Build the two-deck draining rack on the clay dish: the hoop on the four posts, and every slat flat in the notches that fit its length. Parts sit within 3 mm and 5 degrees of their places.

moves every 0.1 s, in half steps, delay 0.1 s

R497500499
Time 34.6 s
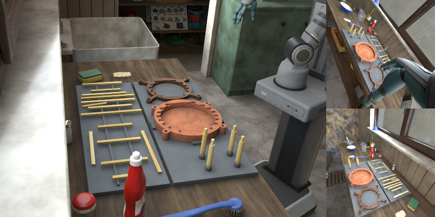C531 R593610625500600500420500440081t513490603i518589604m503590605e687583633

Rm500499500
Ri498500500m500484499
Ri496500500m500463488
Ri496500500m501453468
Ri497500500m502465463
hold
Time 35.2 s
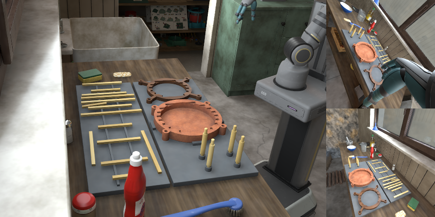C531 R593610625500600500420500440065t513490603i514589604m504545585e687583633

Rm501496488
Rm500498494
Rm500500496
Rm500500497 B503501498
B510505492
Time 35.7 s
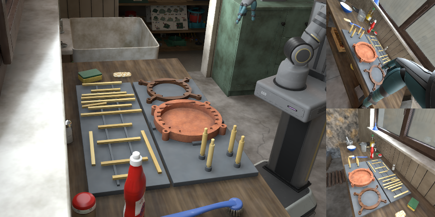C531 R593610625500600500420500440061t513489603i513589604m505536563e687583633

B520510484
B531515477
B540519470
B547523464
B553525460
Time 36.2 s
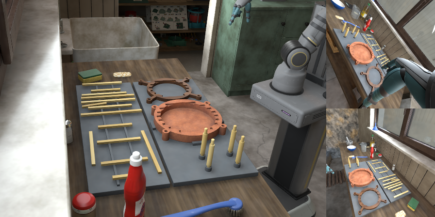C531 R585610618500600500416500446061t513489603i513589604m505537562e679583620

B558526457
B560527455
B560527454
B558527455
B555526458
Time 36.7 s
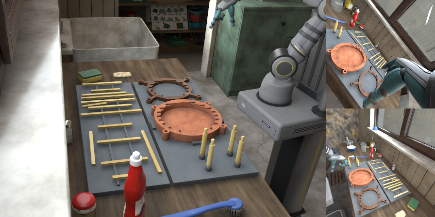C531 R564610601500600500408500462061t513489603i513589604m505537562e659583589

B550523462
B543520468
B534516474
B525512481
B515507488
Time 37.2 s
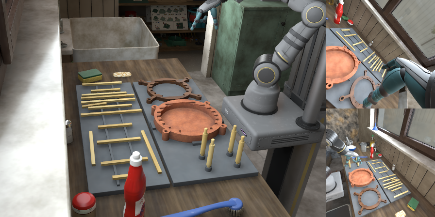C531 R547610592500600500404500473061t513489603i513589604m505537562e638583567

hold
hold
hold
hold
hold
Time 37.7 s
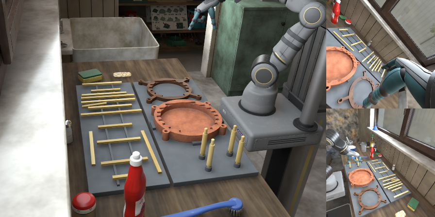C531 R545610592500600500403500475061t513489603i513589604m505537562e635583564

R484510501t500504501i500497501
R469520503500504500500t500509501i500491501
R444536504500508500500t500511501i500489501
R423544505500516500500t500513500i500488500
R404552508499526503500t500512500i500488500
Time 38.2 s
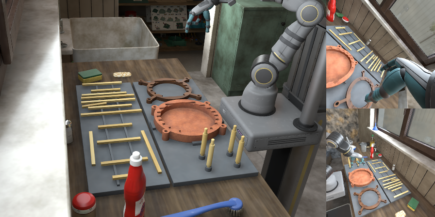C531 R539614592500600500403500478046t513499605i513578605m505537562e633582565

R392554508499538503500t500512500i500487500
R392550508500544504500t500513500i500487500
R397546508500548504500t500511500i500488500
R400542506500548504500t500509500i500488500
R401540507500548504500t500509500i500495500
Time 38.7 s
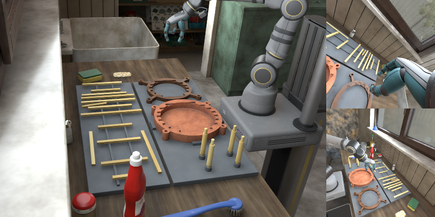C531 R517625594499600500400499507018t513517605i513560605m505537562e618577567

R401540507503548505500t500503500i500495500
R401540507503548505500t500504500
R400540506501548506500t500503499i500496499
R400540506501548506500t501515496i502486495m500500498
R403542506501548506500t500501500i500498500m500501500
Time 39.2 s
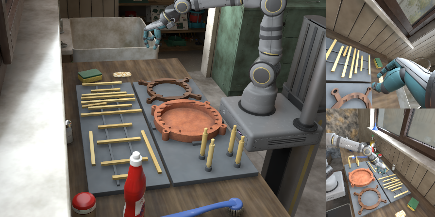C531 R496634595497600502409497542007t513525604i513552605m505537562e600576573

R405544507503550505500t501507498i501493498m500500499
R410546507503550505500t499495501i498508502m500500501
R413548507505550504500t499496501
R419552506505548504500i499507502
R423554505505548504500
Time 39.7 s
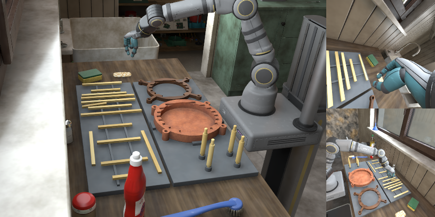C531 R476644597496600504431494572005t513527604i513552605m505537562e577583578

R429558504505548504500
R435564505504548502500
R439578505504546502500
R444590504504544502500
R454596502504536502500
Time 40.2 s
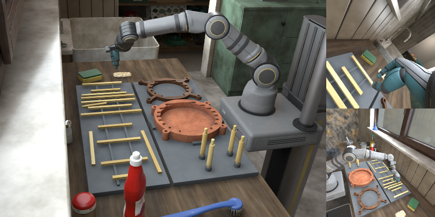C531 R462657598497600508458491590007t512525604i513553605m505537562e555602575

R468594501503524501500
R482578502501514502500
R491558501
R496536500
R498518501
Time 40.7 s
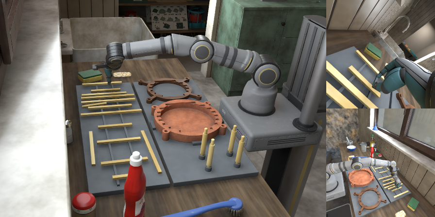C531 R455676598498599510476490596007t512525604i513553605m505537562e544624572

R498508501
hold
hold
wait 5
R501498502
hold
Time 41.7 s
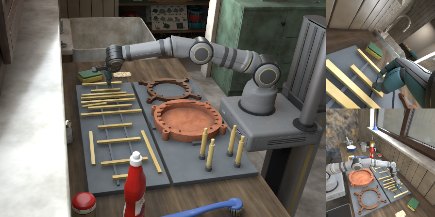C531 R455678598497599510475490596007t512525604i513553605m505537562e543626572

hold
hold
R504512500t500498500i499502500
R509526499
R509532499i500502500
R506530501
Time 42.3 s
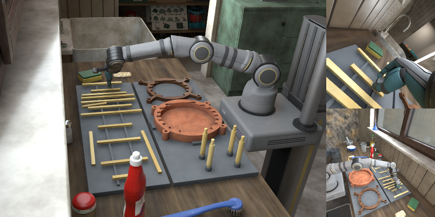C531 R455679598497599510475490596008t512525604i513554605m505537562e544624572

R501522502
R500516500
hold
hold
hold
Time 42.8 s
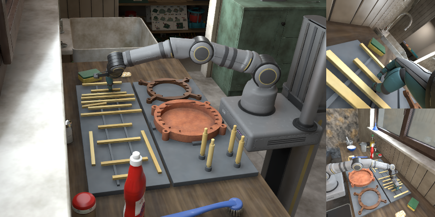C531 R456685598497599510476490596010t512523604i513555605m505537562e543625572

Rt500503500i500497500
Rt500505500i500495500
Ri500494500
Rt500504500i500494500
Rt501504500i501494500
Rt501502500i501497499
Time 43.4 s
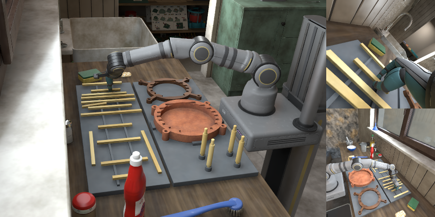C531 R456685598497599510475490596003t512528605i513550606m505537562e543625572

Rt501505498i501494497m500500498
Rm500500497
Rt500508498i501493498
R501494502m500500497
R501488502t500507499
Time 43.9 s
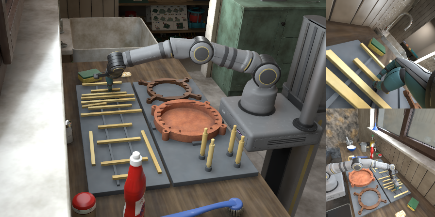C531 R456685598497599510475490596002t513528604i513549605m505537560e543625572

R503474501
R506462499m500500497
R522448491503500501500e520442502
R543444482504500500500e535416499
R570444473506500501500
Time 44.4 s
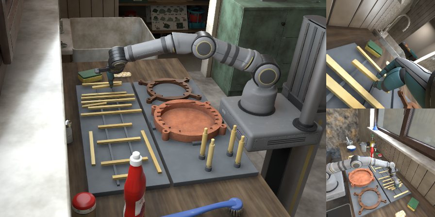C531 R458678597497599511475489596002t512528605i514548606m505537556e545620572

R592450466507500500500
R607458459508502502500
R615466457508502502500
R615476457506502501500
R617482458506502501500
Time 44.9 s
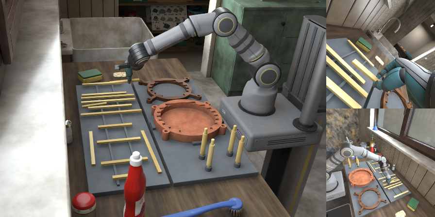C531 R479668589495599516476483596002t512528605i514548606m505537556e560596568

R616488456507502500500
R616492456507502500500
R616498456507502500500
R616502456t502507498
R615508457507502500500
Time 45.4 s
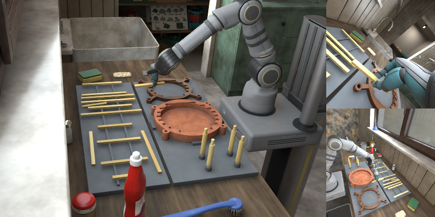C531 R505666580493597521477478595002t512528605i514548606m505537556e577584565

R613514458507502500500
R607522459507502500500
R595528464507502500500
R574534471
R551536480
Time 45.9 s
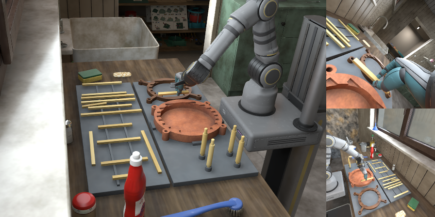C531 R528670571492596527478472593002t513528605i514549606m505537556e589579564

R528532488502502499500
R513524494
hold
hold
hold
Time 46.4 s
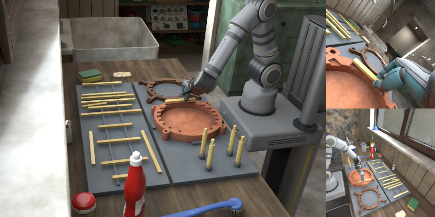C531 R534675569493596528479471593002t513528605i514549606m505537556e588580562

hold
R498500501
hold
R497502502
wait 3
Rt500507498m499498500
Rt500506498i500495499
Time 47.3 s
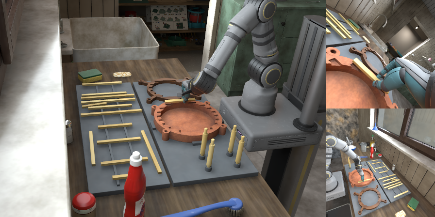C531 R533676569493596528479471593002t513528605i514549606m505537556e587580562

hold
Rm500499499
Ri501494498
Rm500499499
hold
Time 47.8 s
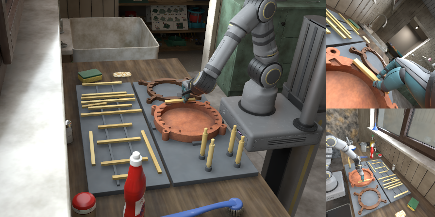C531 R533676569493596528479471593001t513528605i513549606m505535555e587580562

hold
hold
R504498500499494506500
R508498502497488511500
R508504502
R504510502
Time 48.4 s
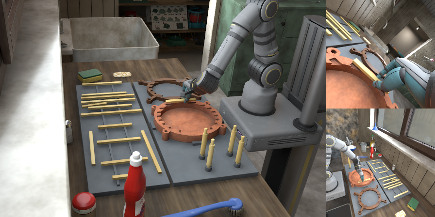C531 R534676569488596527476471593001t513528605i513549606m505534555e589579563

R500512500
R497510499
R499506498
R499504498
R499504498
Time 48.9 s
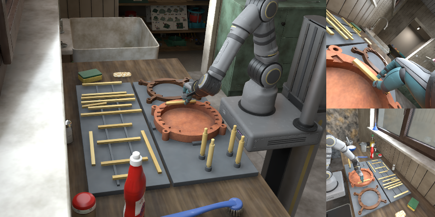C531 R534678569487596526475471592001t513528605i513549606m505534555e589579562

hold
R500502500497500499500
R498502501
R499502503494500499500
R498502504494500499500
